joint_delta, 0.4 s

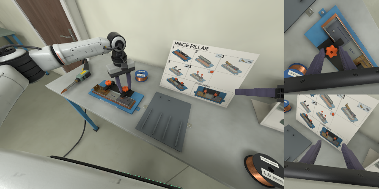R joints 11 72 11 128 -108 76 21, 486 -346 1064, 69 17 -71, 25 -97 1, 68. L joints 88 36 -87 84 -92 92 -88, 528 198 935, 0 0 -100, -69 73 0, 47. Torso joints 367. Base. Head 12 48. Camera 147 16 1335, 66 13 -74, 20 -98 0

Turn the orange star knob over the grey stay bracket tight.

R499499500500499500500500 L500503499502502497978500 B500500500 E500500
